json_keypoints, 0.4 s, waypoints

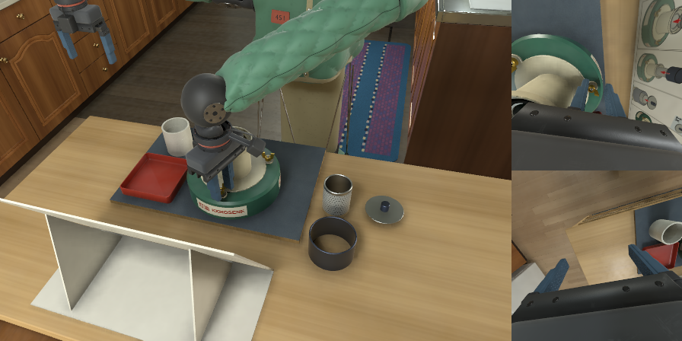R 652 -387 225, 0 0 -100, 0 100 0, 110. L 880 53 100, 1 0 -100, 95 -30 1, 29. Camera 1367 336 663, -67 -29 -68, -34 94 -6
{"right": {"points": [651.9, -387.0, 345.0, 651.8, -451.8, 225.0, 651.8, -321.8, 225.1]}, "left": {"points": [879.2, 53.0, 219.5, 903.3, 45.5, 99.7, 856.5, 60.1, 99.4]}}

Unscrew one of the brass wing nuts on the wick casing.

{"right": {"points": [653.2, -387.0, 344.0, 653.1, -452.0, 224.0, 653.1, -322.0, 224.0]}, "left": {"points": [870.0, 41.0, 211.2, 893.7, 33.6, 91.3, 846.9, 48.2, 91.2]}}
